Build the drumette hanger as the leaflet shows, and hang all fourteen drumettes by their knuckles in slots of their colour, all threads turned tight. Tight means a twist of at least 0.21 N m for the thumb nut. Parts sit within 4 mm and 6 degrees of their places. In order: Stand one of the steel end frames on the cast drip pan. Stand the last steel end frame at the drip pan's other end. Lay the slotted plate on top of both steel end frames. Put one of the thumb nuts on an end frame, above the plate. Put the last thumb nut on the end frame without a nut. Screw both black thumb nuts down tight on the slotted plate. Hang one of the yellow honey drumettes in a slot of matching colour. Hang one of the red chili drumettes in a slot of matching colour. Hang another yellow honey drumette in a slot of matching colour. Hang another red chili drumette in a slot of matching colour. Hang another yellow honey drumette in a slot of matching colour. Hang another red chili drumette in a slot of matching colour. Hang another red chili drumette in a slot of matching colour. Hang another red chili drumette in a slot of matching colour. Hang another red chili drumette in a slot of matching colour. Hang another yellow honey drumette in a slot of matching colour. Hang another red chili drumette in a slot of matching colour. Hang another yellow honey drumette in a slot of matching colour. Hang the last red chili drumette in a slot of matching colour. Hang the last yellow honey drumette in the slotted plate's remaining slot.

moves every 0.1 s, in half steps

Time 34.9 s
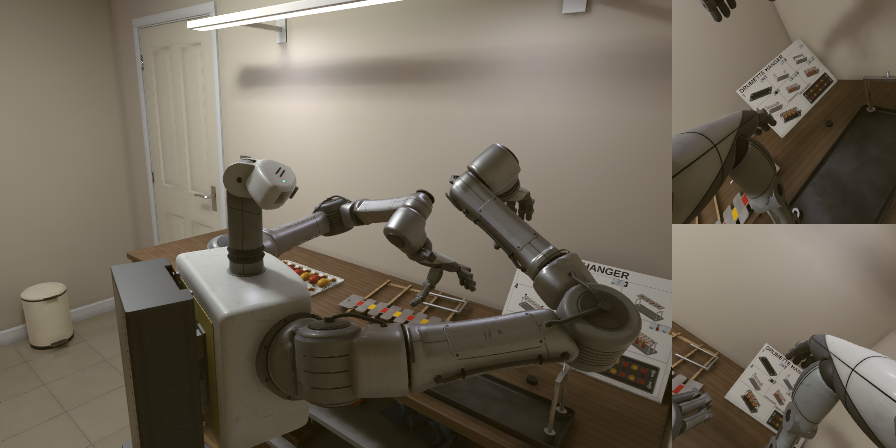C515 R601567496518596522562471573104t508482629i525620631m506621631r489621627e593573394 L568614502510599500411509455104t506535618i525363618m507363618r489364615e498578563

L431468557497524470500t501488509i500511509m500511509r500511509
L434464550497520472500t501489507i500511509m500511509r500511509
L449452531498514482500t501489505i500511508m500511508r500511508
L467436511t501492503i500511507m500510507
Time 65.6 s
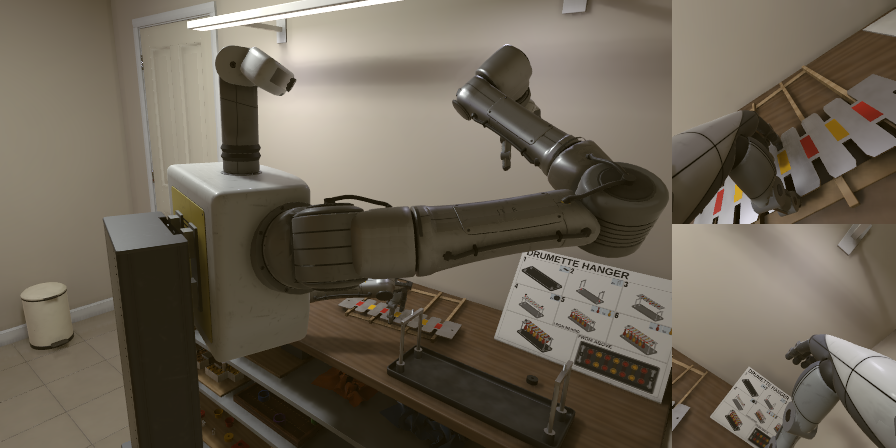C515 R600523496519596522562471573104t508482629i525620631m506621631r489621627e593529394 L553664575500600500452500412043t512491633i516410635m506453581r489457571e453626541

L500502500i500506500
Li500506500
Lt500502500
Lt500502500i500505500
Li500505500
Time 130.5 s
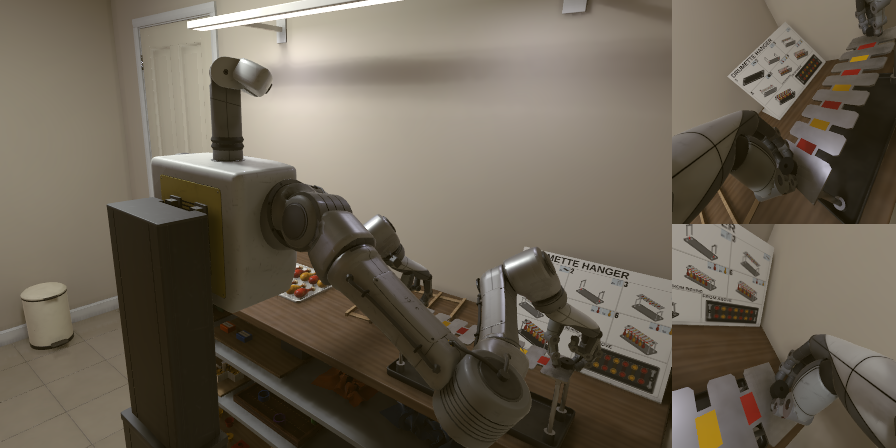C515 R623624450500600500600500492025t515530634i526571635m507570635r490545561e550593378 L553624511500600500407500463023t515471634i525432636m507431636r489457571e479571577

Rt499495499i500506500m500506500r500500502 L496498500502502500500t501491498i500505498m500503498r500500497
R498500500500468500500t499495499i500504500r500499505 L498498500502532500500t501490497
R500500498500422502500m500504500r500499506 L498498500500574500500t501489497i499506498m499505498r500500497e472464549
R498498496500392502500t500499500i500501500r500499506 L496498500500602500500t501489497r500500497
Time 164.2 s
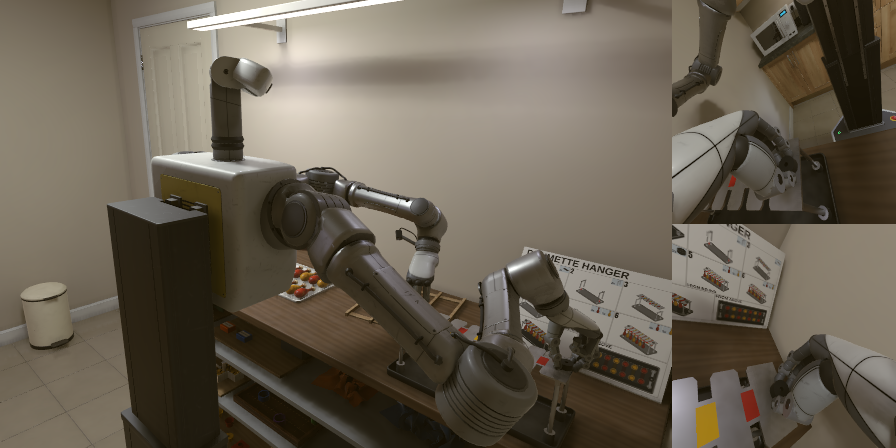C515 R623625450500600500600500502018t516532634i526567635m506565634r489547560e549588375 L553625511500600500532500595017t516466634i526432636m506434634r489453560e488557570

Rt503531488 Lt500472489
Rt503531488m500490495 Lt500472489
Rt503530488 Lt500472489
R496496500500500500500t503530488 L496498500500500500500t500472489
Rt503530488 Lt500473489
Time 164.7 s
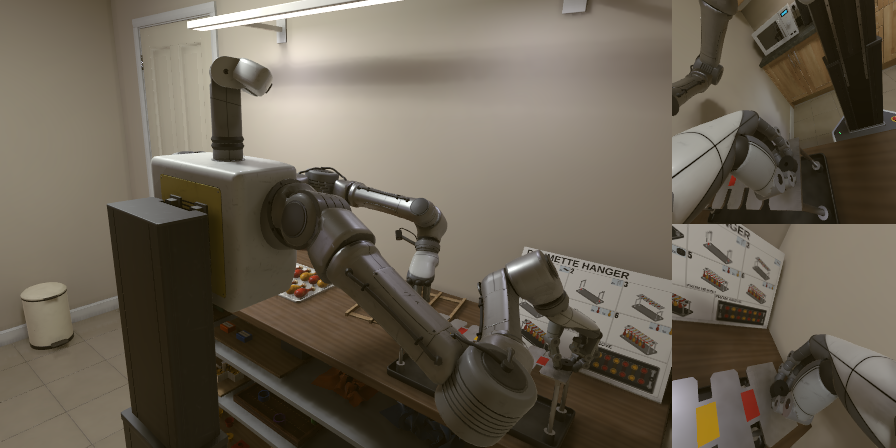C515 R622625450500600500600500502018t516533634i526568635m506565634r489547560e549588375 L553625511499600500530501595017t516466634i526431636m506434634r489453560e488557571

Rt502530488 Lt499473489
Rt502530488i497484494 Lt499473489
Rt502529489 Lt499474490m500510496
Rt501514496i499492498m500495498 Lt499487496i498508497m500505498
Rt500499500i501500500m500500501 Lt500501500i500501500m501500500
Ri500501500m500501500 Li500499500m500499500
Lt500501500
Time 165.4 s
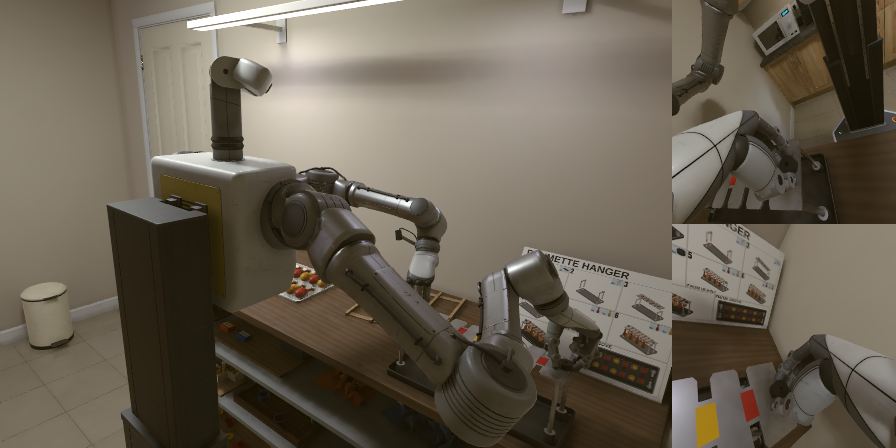C515 R622625450500600500600500502021t515531634i527569636m506566635r489547560e549588375 L553625511499600499530501595019t516467634i526430636m506434634r489453560e488557571

Rt500501500i499501500m500501500 Lm500499500
R496498500t500500499i500502500m500502500 Lt500501500i500499500m500498500
Rt499496500i500506500m500507500r500499501 Lt499505500i500495500m501494500r500501501
Rt499494500i500507500m500510500r500498505 Lt499508500i499493499m501490500r500502505
Rt499495500i500504500m501509500r500499506 Lt499506500i499496499m502490500r500501506
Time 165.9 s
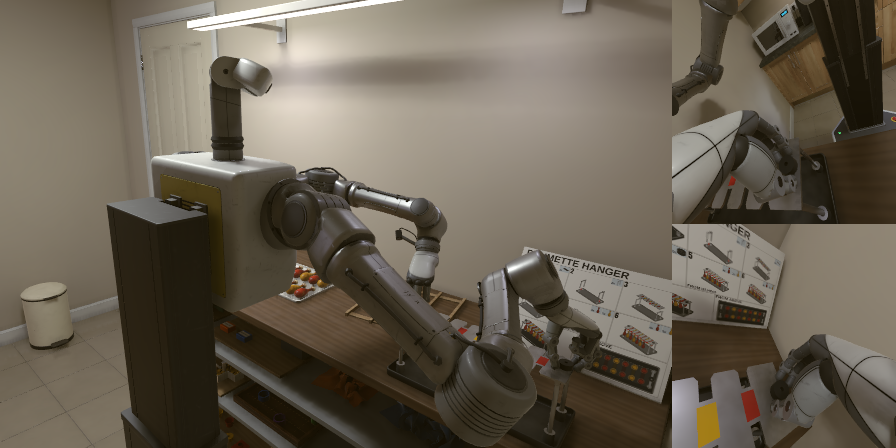C515 R622625450500600500600500502031t515527634i526575636m506573635r489545562e549588375 L553625511499600499531501595030t515472634i526425636m506427634r489455561e488557570

Rt500498500m501504500r500499506 Lm501496501r500501506
Rr500499506 Li500501500r500501506
Rm500499500 Lt500500501r500501505
Rr500499503 Lm500501500
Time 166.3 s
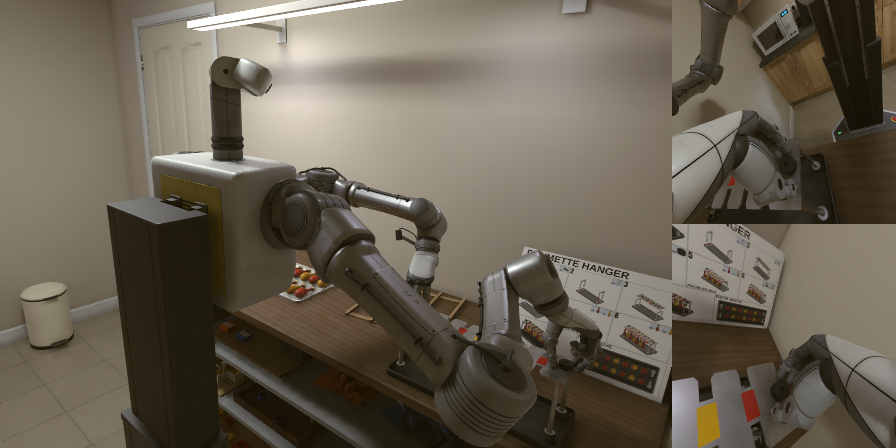C515 R622625450500600500600500502036t514525634i526576636m507577635r489544570e549588375 L553625511499600499531501595036t514476634i526424635m507423635r489456570e488557570

Lt500499500
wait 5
R496496498
R496496498500498500500
hold
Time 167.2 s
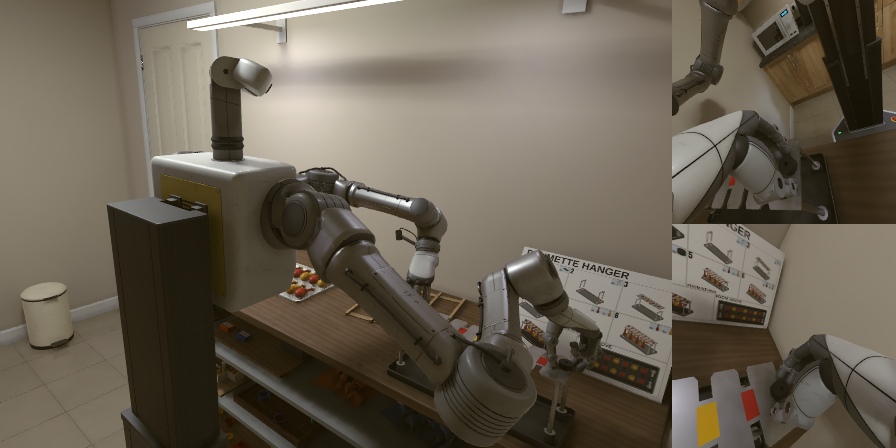C515 R622625450500600500600500502035t514525634i526576636m507576635r489543571e549588374 L553625511499600499531501595035t514475634i526424635m507424635r489456571e488557570

hold
R498498500500462500500 L496498498502458498500
R500498502500426500500 L496498498504416498500t500499500i500501500m500501500e454474570
R498496500500416498500 L492496503502400498500t501496500i500504500m500505500
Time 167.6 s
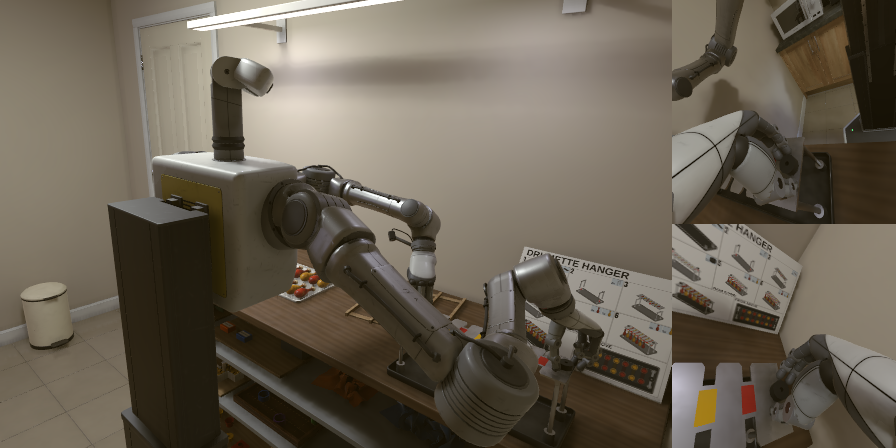C515 R623625450499600500596501527035t514525634i526576635m507576635r489543571e547583370 L553625511499600501503499600034t514474634i526424635m507424635r489456571e483555577

R496496500502422498500 L494496501500406498500t501492500i500508500m500508500e470426547
R498496498502420500500 L496496498498426498500t502490500i500510500m500510500e486420523
R500498498502414502500e523412490 L496496498496460498500t500497500i500503500m500501500
R500498498502408500500t500503500i500496500m500498500e535424507 Lt500492498i499503499m499504498r500500499e498486502
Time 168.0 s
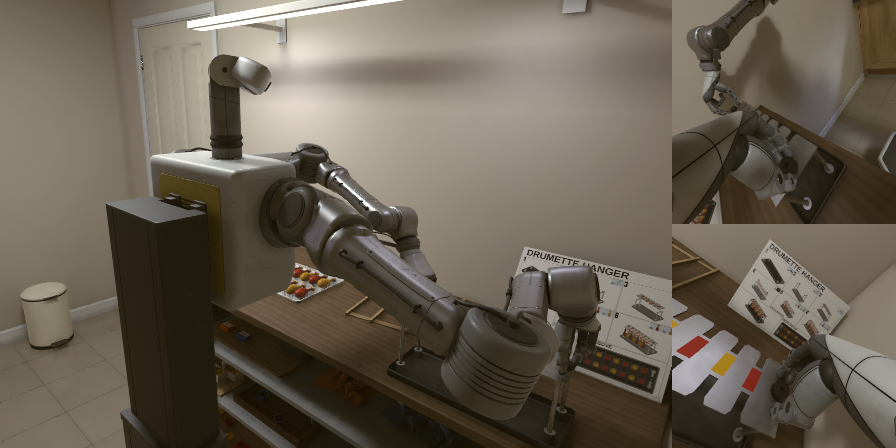C515 R622625450499600499565501576035t514525634i526576636m507576635r489543571e548567365 L553624511499600501454499589022t515469635i526431636m507430636r489456571e479541584

R498496500502406500500t501506500i500493500m500494500 Lt502480492i498507497m499508495r500500497
R496496500502422500500t501509500i500493500m500491500 Lt503471488i498511495m499513494
R496496502502456500500t502510500i500502500m500489500 Lt502474489i498512495r500500497
Rt500502500i499498500m500500499 Lt502473490i498515495m500514495r500500497
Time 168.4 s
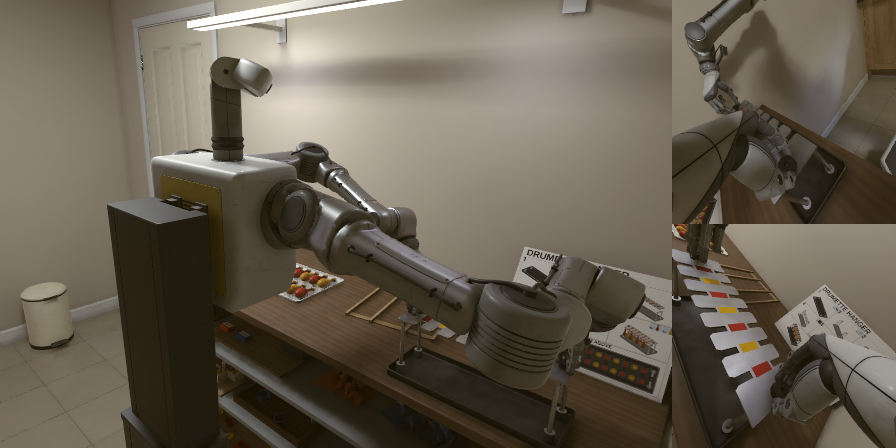C515 R623625450500600500521500598022t515531634i526570636m507569635r489543571e554562369 L553625511499600500454500589018t516465633i526430635m506431634r489456568e479541584

Rt501512496i499492498m500498498r500500498 Lt502474490r500500497
R496496498t502522491i498486496m499493495r500500497 Lt502473490r500500497
Rt501519493i499489496m499493497r500500497 Lt502473490r500499497
R496496500500512500500t501519494i498487497m499492498r500500497 L498498498502512500500t502472489r500499497
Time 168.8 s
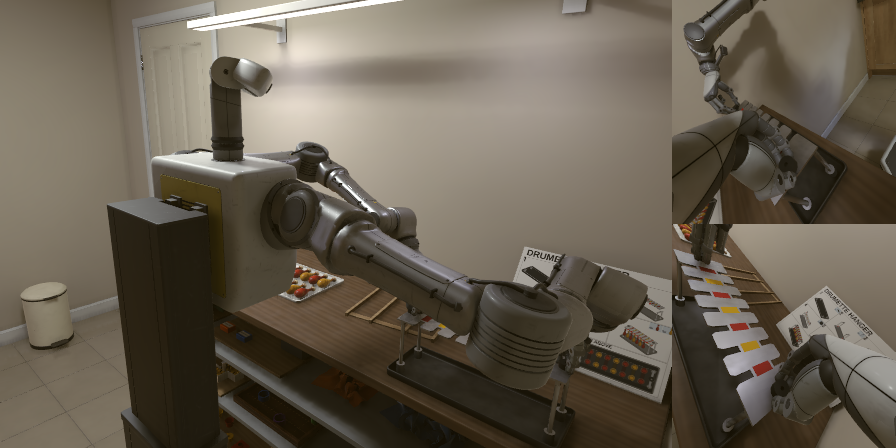C515 R623625450500600500519500598019t516534633i526569635m506567633r489543568e554562369 L553625511500600500454500589018t516466633i526432635m507432635r489456564e479540584

R496496500498538500500t501519494i498487497r500500497 L498498500502538500500t502472489r500499497
R496496500498558500500t501520494m500493498r500500497 L496498498500560500500t502472489
R496496500500568500500t502524492i498486496m500492497r500501497e480504484 L496496498498568500500t502472489r500499498
R496496500502558498500t502527490i497485495m500491496r500501497 L496496496498558500500t502472489
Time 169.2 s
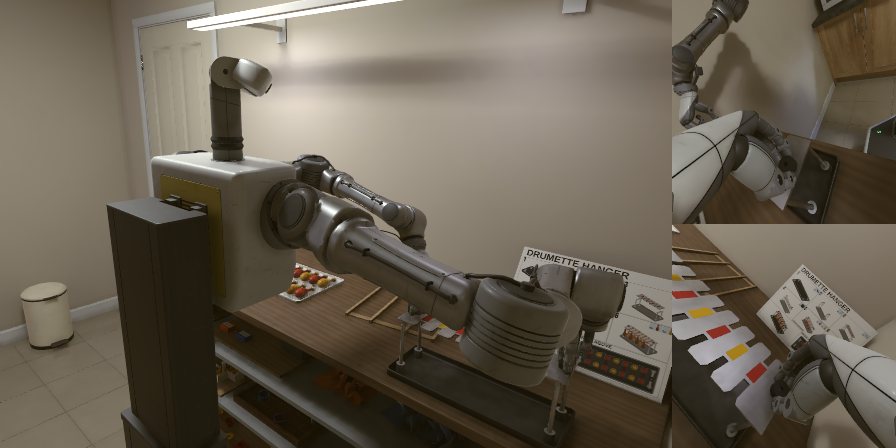C515 R623625450499600499551501586018t516533634i526568636m506566634r489544565e551560365 L553625511500600501486500599018t516466633i526431635m506433635r489455561e481550581

R498496500502532498500t502529488i497484494r500501497 L494498497500534500500t502473489
Rt502529488m500491496 Lt502473489m500510495
R496494500t502529488r500501498 Lt502473489
Rt502529488 L492496499500502502500t501473489
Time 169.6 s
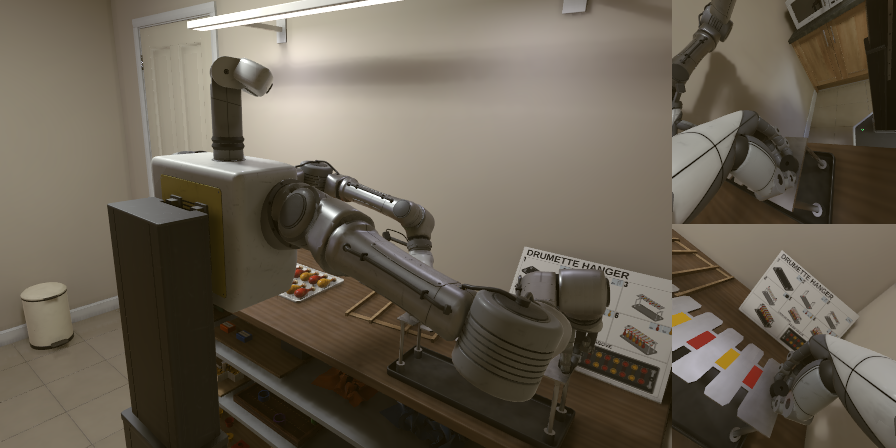C515 R623625450500600500562500578017t516533634i526567636m506565634r489545561e549563364 L553625511501600500500500600017t516465633i526431635m506434634r489454560e483553579

Rt502529488r500501499 Lt501473490
Rt502529488r500501499 Lt501473490
R496496500500512500500t502529488 L492498499500512500500t501473489m500509496
R496496500500538500500t502529488 L492498499500538500500t501473489
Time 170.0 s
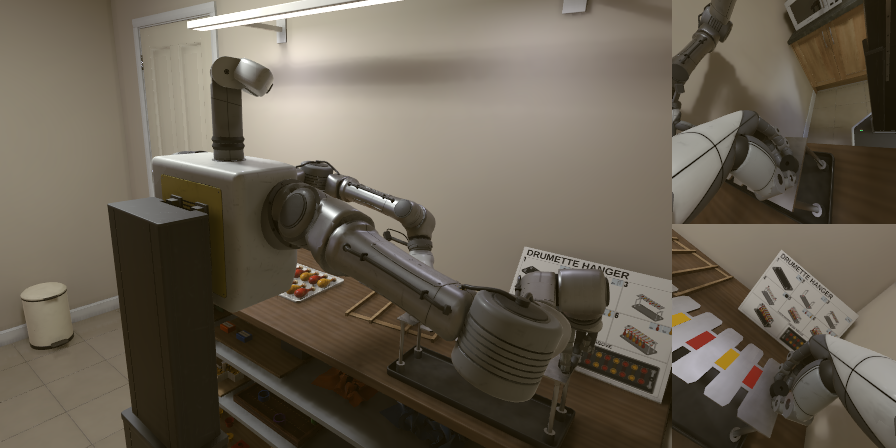C515 R623625450500600500563500578017t516533634i526567636m507565634r489546560e549563364 L553625511500600500501500600017t516465633i526431635m506434634r489454560e483553578

R496496500500560500500t502529488 L492498499500560500500t501473489i498516495e537516442
R498496500500568498500t502529488 L492498499500570502500t501474490e542508428
R498496500500556498500t502529489m500492497 L492496499500560502500t501474490
R498494502498532498500t502530489 L490496501500534502500t500474490i498518494m500507497
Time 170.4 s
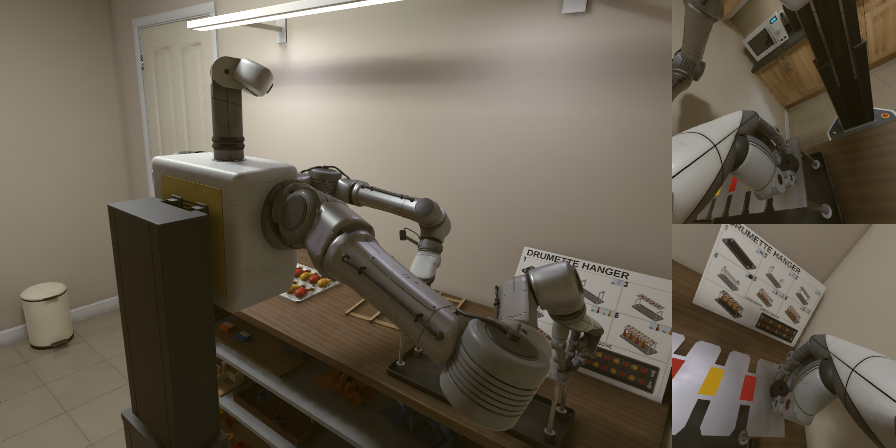C515 R623625450500600501588500547017t516533634i527567635m507565634r489546560e547574366 L554625511500600500539500592016t516465633i526429635m506436634r489454560e490556567

Rt502530489 L488496501t500474490m500506497
Rt502530489 Lt500474490
Rt503530488 L488496501502504500500t500474490
Rt503531488 Lt500474490
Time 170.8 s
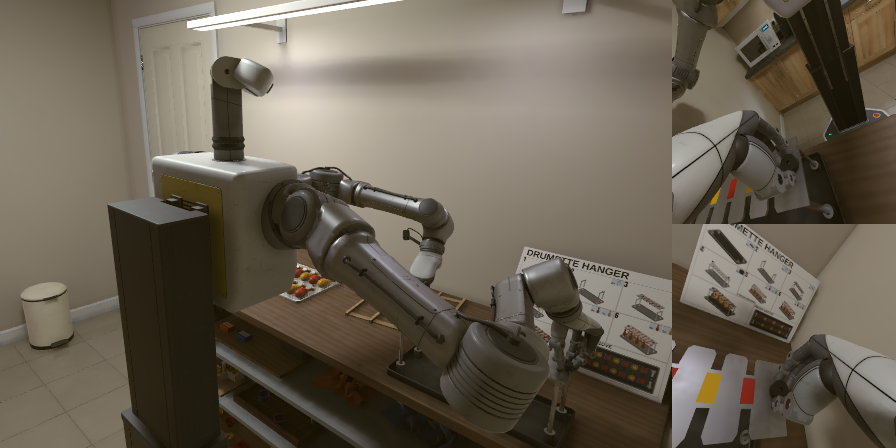C515 R623625450500600500592500540018t516532634i527566635m507565634r489546560e547575367 L554625511500600500546500589016t516465633i525429635m506437634r489454560e490556566

Rt503531488 Lt500474490
R496496500500514500500t503530488 Lt500474489
R496496500500538500500t503530488 Lt500474489
R498496500500560500500t503530488 Lt499474490
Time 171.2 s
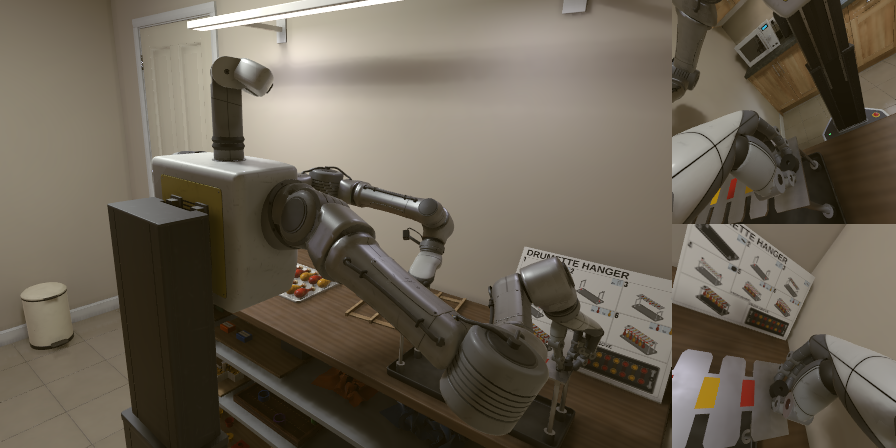C515 R623625450500600500594500534017t516532634i527567635m507565634r489546560e548577368 L554625511500600500546500589016t516465633i525429635m506437634r489454560e490556566

R498496502500568500500t503530489 Lt499474490
R498496502498558498500t503530489 Lt499474490
R496496502498534498500t503530488m499493497 Lt499474489
Rt503530488 Lt499474489
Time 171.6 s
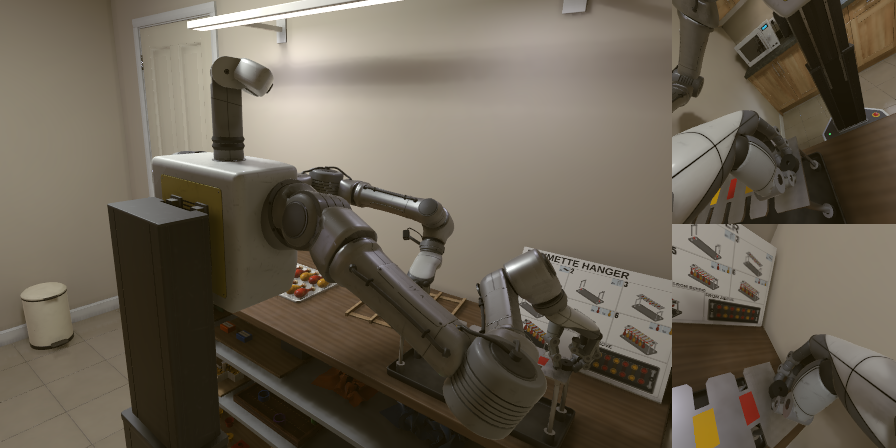C515 R622625449500600500600500493018t515532634i527566635m507565634r489546560e551584374 L554625511500600500546500589016t516465633i525429635m506437634r489454560e490556566

Rt503530488 Lt499474490i498519494
Rt503530488 Lt499474490m501505498
R496496500500500500500t503530488 L494498501500500500500t499473490
Rt503530488 Lt498473490
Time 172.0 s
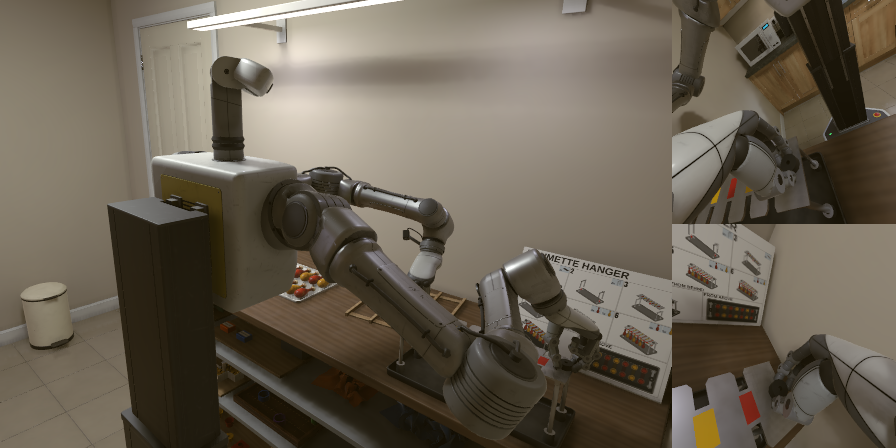C515 R622625449500600500600500493017t516533634i527567635m506565634r489546560e551584374 L554625511500600500545500589016t516465633i526429635m507437634r489454560e490556566

Rt503530488 Lt498474489
Rt503529489i496484494 Lt498474489
R496496500500500500500t503529489 L496498500500500500500t498474489
Rt503529489 Lt498474489
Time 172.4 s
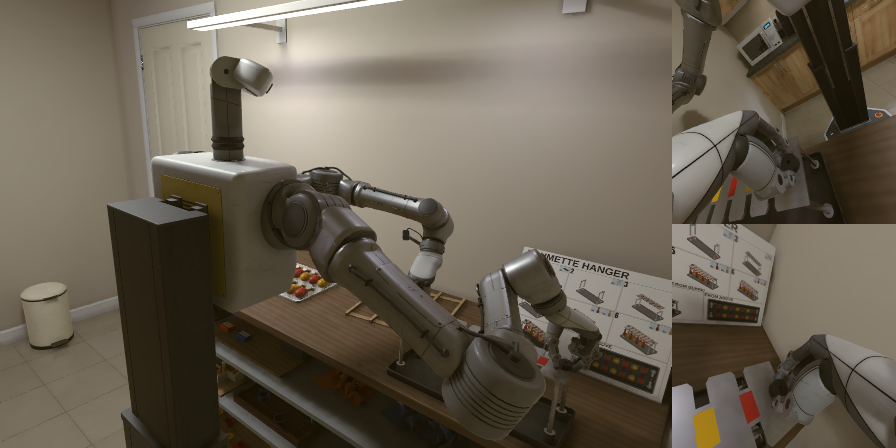C515 R622625449500600500600500494016t516533634i527568635m506565634r489546560e551584374 L554625511500600500544500590016t516465633i526429636m507437634r489454560e490556566

Rt503529489 Lt498474490
Rt503529489i495483494 Lt498474490i497519493
Rt503529489m500494498 Lt498474490
R496496500500500500500t503529488 L496498500500500500500t497474490m500504497
Rt503529488i496482493 Lt497474490
Rt503529488 Lt497474490
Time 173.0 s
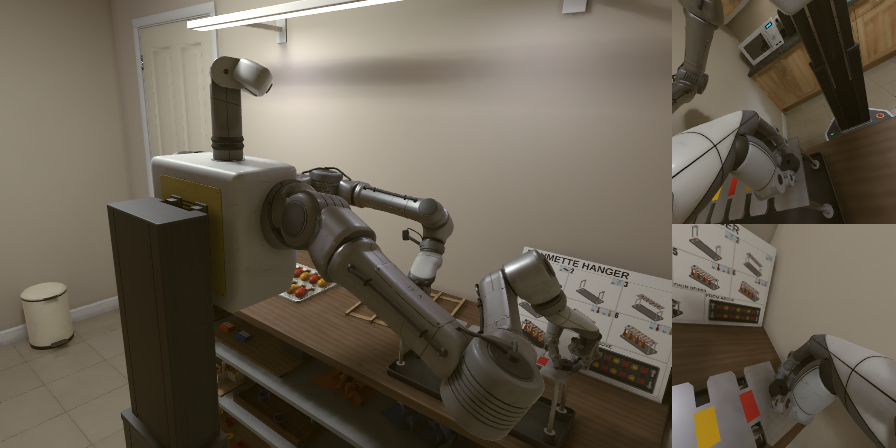C515 R622625449500600501600500495017t516534634i526568636m506565634r489546560e550584374 L554625511500600499543501590016t516465633i525429635m507436634r489454560e490556566

Rt502528488 Lt497475490
Rt501519493i497488496m500496498 Lt498483494i499513496m500503499
Rt500505499i499497500m500499500 Lt499496499i500503499m500501500
Rt500499500i500501500m500501500 Lt500501500i500499500m500499500
hold
R496498500i500501500m500501500 Lt500501500m500499500
Rt500500499i500501500m500501500 Li500499500m500498500
Rt500497500i500503500m500504500 Lt500503500i500496500m500496500
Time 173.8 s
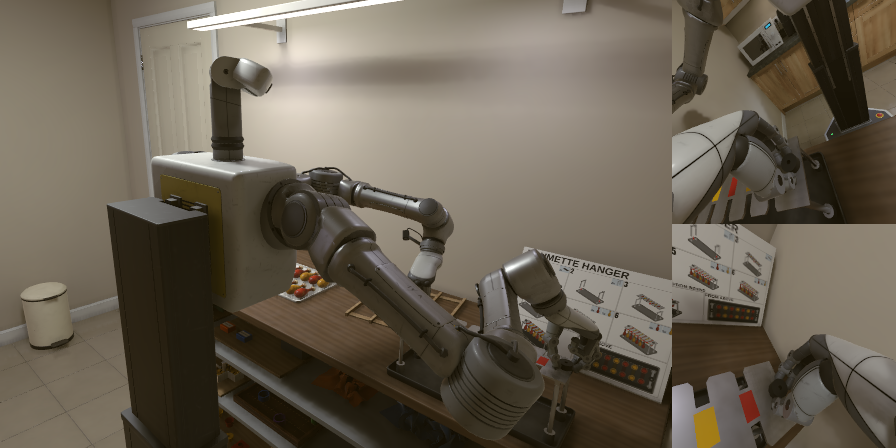C515 R622625449500600500600500494021t515531634i527571636m506567634r489546560e550584374 L554625510500600499544501590021t516467633i525427635m507434634r489454560e491556565

Rt499493500i499507499m500509500r500498504 Lt499507500i500493500m500489500r500501504
Ri499506499m500511500r500499506 Li500495500m500490501r500503507
Ri499503500m500506501r500499507 Lt499505501i500499500m500494501r500503507
Rt500499500r500499506 Li500502500r500501506
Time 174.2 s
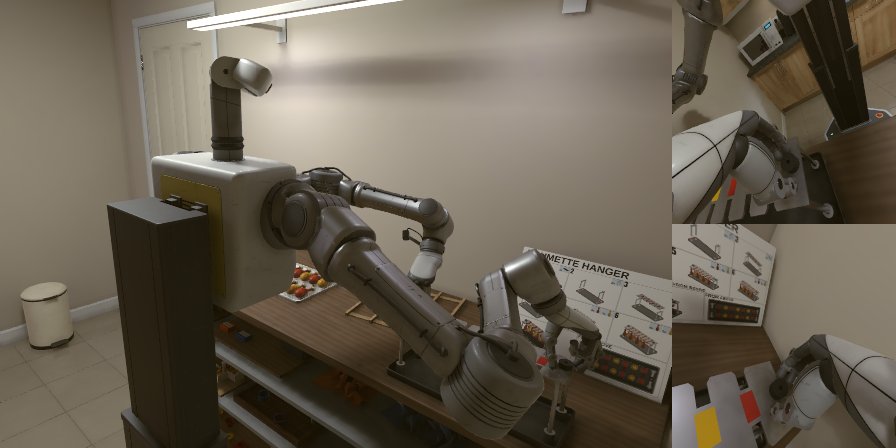C515 R622625449500600500600500494036t514525634i526577635m506577635r489545566e551584374 L554625511500600499544501590035t515474634i525421635m507424635r489457566e491556565

Ri500499500r500499505 Li500503500r500500504
Lr500499503
Lr500500502
Rr500500501
R498498500500492500500 Lt501497500i500502500m500502500
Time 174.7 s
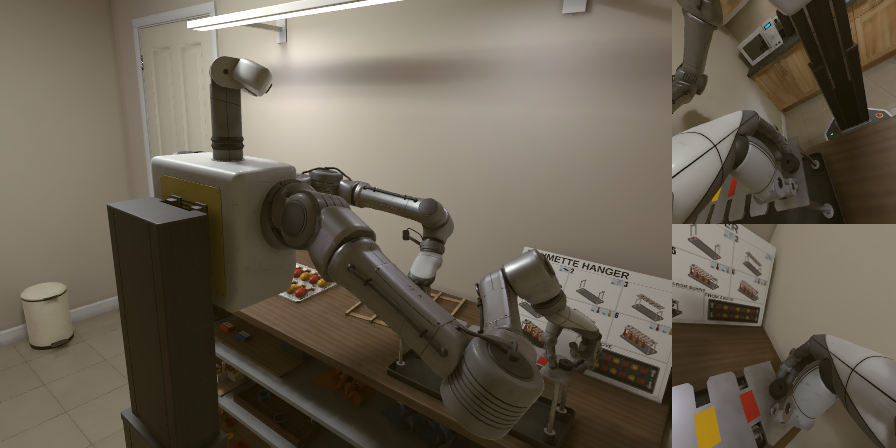C515 R622625449500600500600500494035t514525634i526576635m506577635r489544571e551584374 L554625511500600499544501590035t514475634i525424635m507424635r489457571e491556565

R500496502500462500500 Lt501494500i500506500m500505500
R500496504500430500500 Lt502491500i500509500m500508500
R500496502500412500500 Lt502489500m500510500
R498496498500408500500t500501501i500498500m500498500 Lt500497499i500502499m500500499
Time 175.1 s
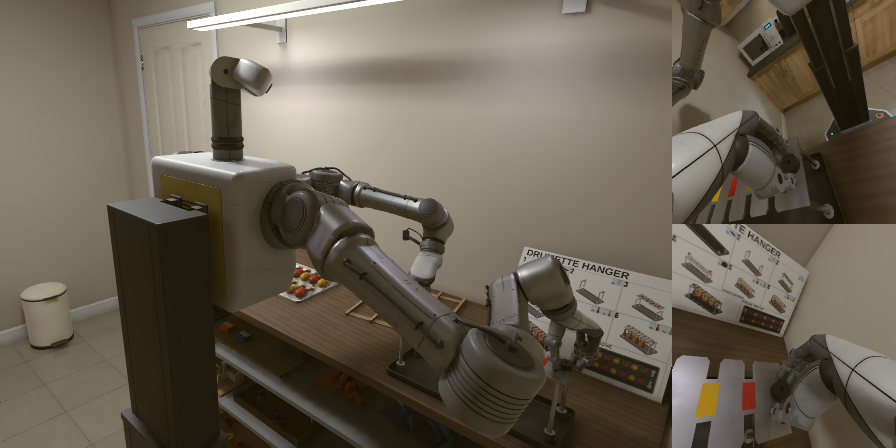C515 R623625450499600500596501527035t514525634i526576635m506577635r489544571e548577368 L554625510500600499544501590023t515468634i526428636m507430635r489457571e491556565

R498496500502408500500t501504501i500494500m500494500 Lt501489496i499506498m500502498r500499498
R498496500502420500500t501508500i500491500m500491500 Lt502480492i498511496m500504496r500500497
R498494500502452500500t502510500i500490500m500489500 Lt501488496i499508498m500503499r500500497
Rt502510500i500501500m500495500 Lt500489497i499511497m500503500r500500497
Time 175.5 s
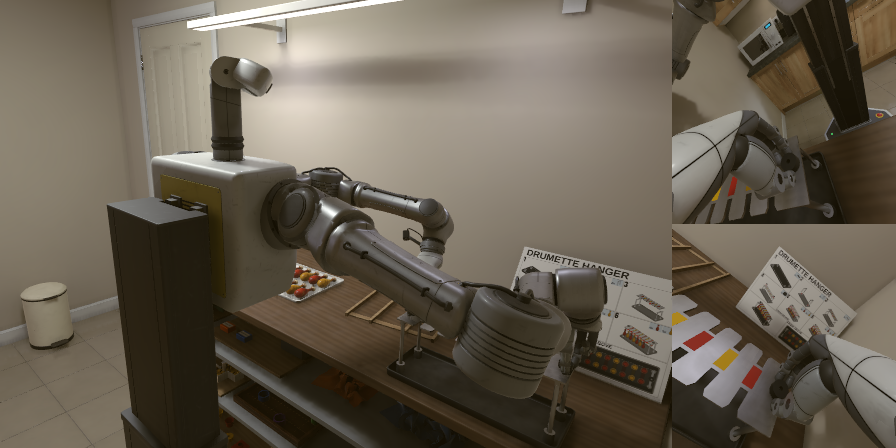C515 R623625450500600499563501577021t515531634i526569636m506568635r489544571e549561365 L554625511500600499544501590017t516465633i525428636m507434633r489457568e491556565

Rt500499500i500503500m500495500 Lt500487496i499513496m500503499r500500497
Rt501508497i499494498m500497498r500500499 Lt501483494i498514496m499505498r500500497
Rt502518493i498487497m500491495r500500497 Lt501481493i498514496m499505498r500500497
R496498500500508500500t502518494 Lt501480493i498515496r500499497
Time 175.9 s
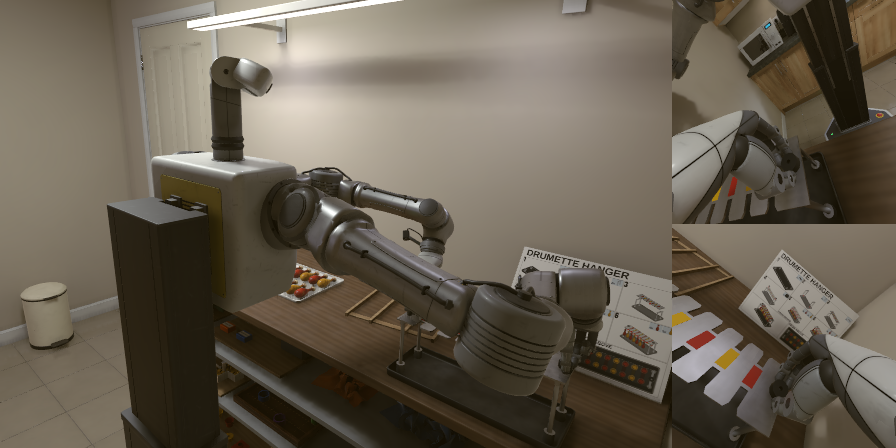C515 R623625450499600500563501578019t516532634i526569635m507566635r489544570e549561365 L554625510500600499544501590016t516465633i526428635m506436632r489456565e491556565

R496496500500532500500t502520494m500490496r500500497 Lt501482494i498514496m500503499r500499497
R496496500500556500500t502523492i498488496m499490495r500500497 Lt501483494
R496496500500566498500t502527490i498487495m499488494r500500497 Lt501482494r500499498
R496496502500562498500t503530488i497485495m499487494r500500497 Lt501481494
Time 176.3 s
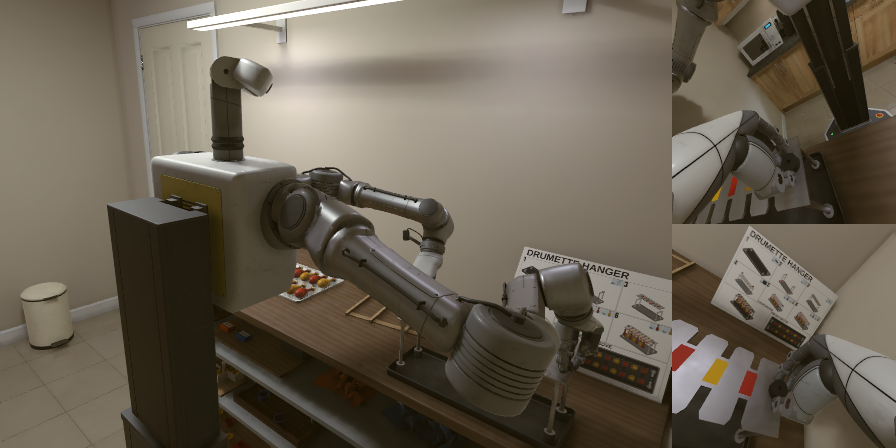C515 R623625449499600500584501555017t516532634i527568635m506564634r489544566e548569365 L554625511500600499544501590016t516465633i526428636m506436633r489455562e491556565

R496496502500538498500t503531488m500490496r500501497 Lt501478492i498516495m500504498r500499499
Rt503530488r500501497 Lt502475491i498517495m500506498r499499499
Rt503530488r500501497 Lt502474489i497519494m500507497
Rt503530488m499489495 Lt502474489
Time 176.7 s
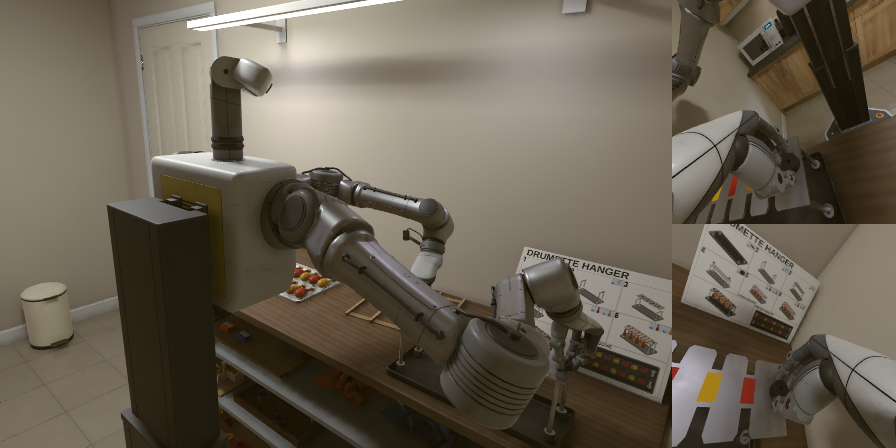C515 R623625450500600500591500540017t516533634i527567635m507564634r489545562e547574366 L554625510500600499544501590016t516465633i526429636m506437633r489454560e491556565

Rt503530488r500501498 L496498500t502472489i497520494m500508497
Rt503530488 Lt502472489
Rt503530488r500501499 Lt502473489
Rt503530488 Lt502472489
Rt502523492i497489496m500492496 Lt501479492i498515495m500506497
Rt501508498i499496499m500497499 Lt500493498i499505499m500502499
Rt500499500i500501500m500501500 Lt500501500i500499500m500499500
hold
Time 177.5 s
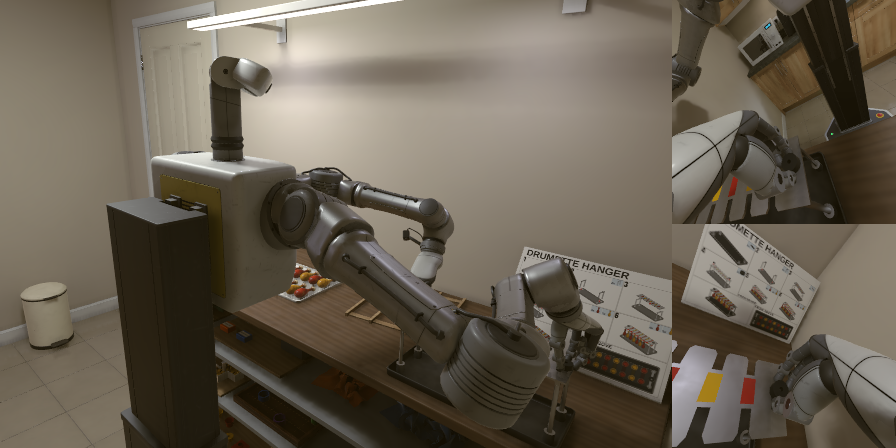C515 R623625450500600500591500540019t515531634i527567635m506565635r489546560e548574367 L554625510500600499544501590018t516466634i526428636m507436633r488454560e491556565

R498498500500502500500i500501500m500501500 Li500499500m500499500
Rt500500499i500501500m500501500 Lt500501500m500499500
Rt500499499i500503500m500503500 Lt500503500i500498500m500497500
Rt499495499i499507499m500508500r500498503 Lt499508500i499494499m500491501r500501503
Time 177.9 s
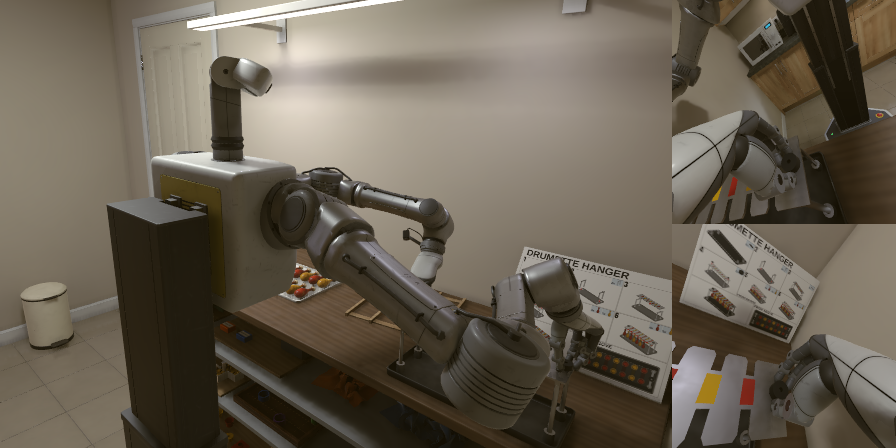C515 R623625450500600500592500540022t515529634i527569636m506566635r489546560e548574367 L554625511500600499544501590020t516467634i526426636m507435633r488454560e491556565

Rt499494500i499507500m501509501r500499506 Lm500488501r500501506
Rt499496501r500499506 Li500498499m500492501
Rt500499501r500499506 Li500502500m500497501r501501506
Ri499500500r500499505 Lr501501505
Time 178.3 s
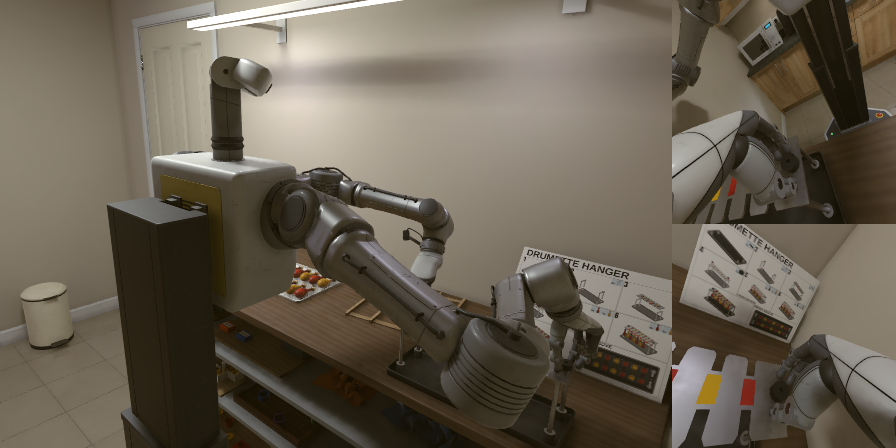C515 R623625450500600500592500540036t514524634i526576636m507575635r489545567e548574367 L554625511500600499544501590035t515474634i526422635m507424634r489455566e491556565

Rt500501500m500501500r500499504 Lr501501505
Rt500501500 Lr500501503
hold
Rr500500501
hold
L496498498500504500500
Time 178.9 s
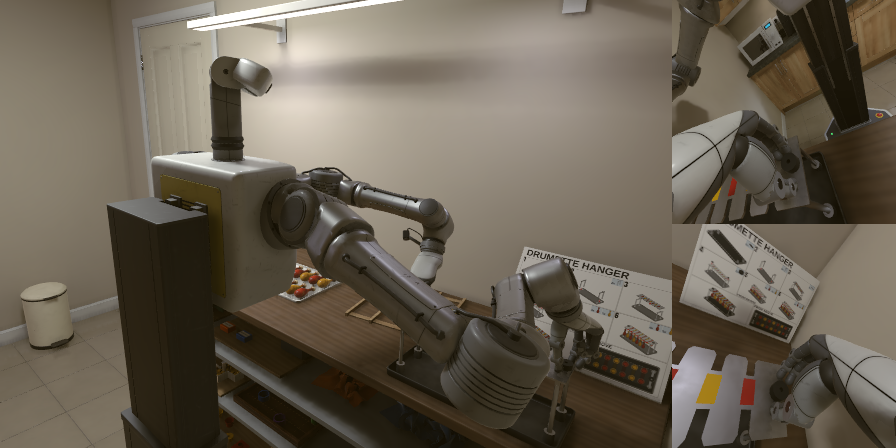C515 R623625450500600500592500540035t514525634i525576635m507576635r489544571e548574367 L554625511500600499544501590034t514475634i525424635m507424635r489457571e491556565

L496498496502508500500
hold
hold
hold
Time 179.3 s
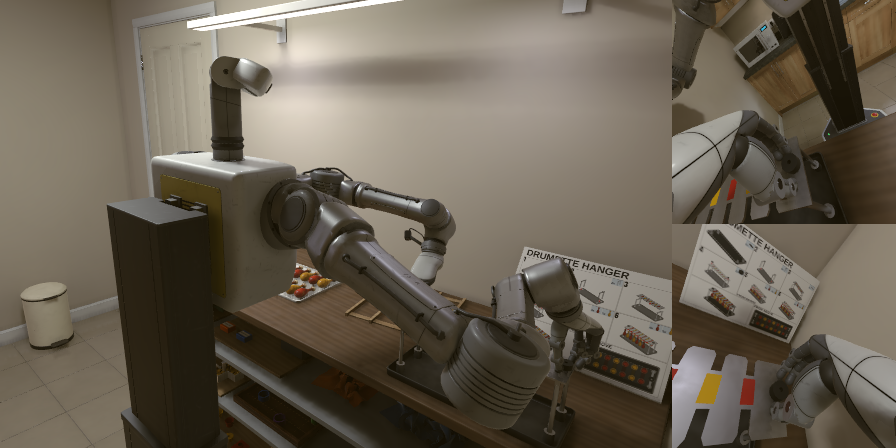C515 R623625450500600500592500540035t514525634i525576635m507576635r489544571e548574367 L554625510500600500547500588034t514475634i525424635m507424635r489457571e491556564

R496496500
R496496500500486500500 Lt500498500i500503500m500503500
R496498500500460500500 Lt501495500i500507500m500506500
R498498498500440500500t501504500i500496500m500496500 Lt501492501i500510500m500509500
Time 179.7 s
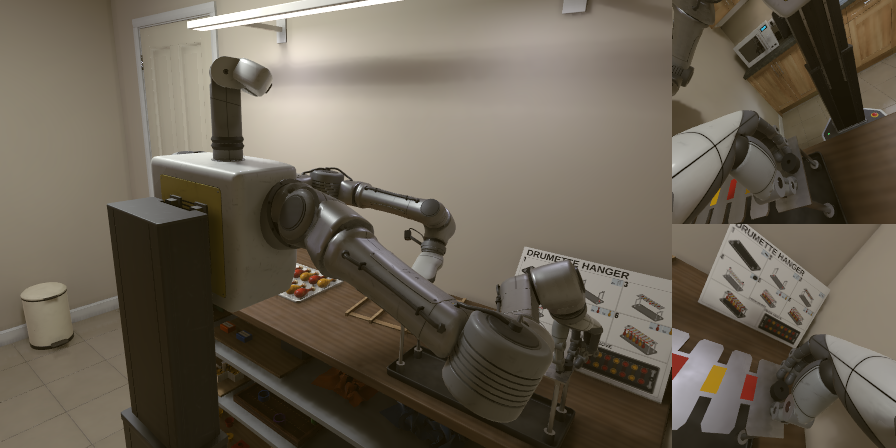C515 R623625450499600500583501556035t514525634i525576635m507576635r489544571e548571366 L554625510500600500547500588027t515472634i526427636m507428635r489457571e491556564

R498496498500432500500t501507500i500493500m500493500 Lt502490501i500511500m500510500
R498494500502446500500t502510500i500490500m500490500 Lt501491500i500499499m500505500
R498494502502472498500t502510500i500492500m500495500 Lt500499499i500501499
Rt500499500i500499500m500495500 Lt501489496i498510497m500503498r500500499
